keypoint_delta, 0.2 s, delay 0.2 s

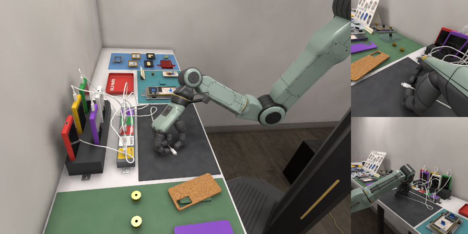R 35 532 489, 22 93 -30, -84 3 -54, 7, tips 23 37 129, 24 75 131, 8 52 89, -14 48 80. Base. Camera 532, 5 61 79, 100 -9 0

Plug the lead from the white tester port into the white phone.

R500504500496501498504500503t500503500i501496500m500500500r500500499 B500500500
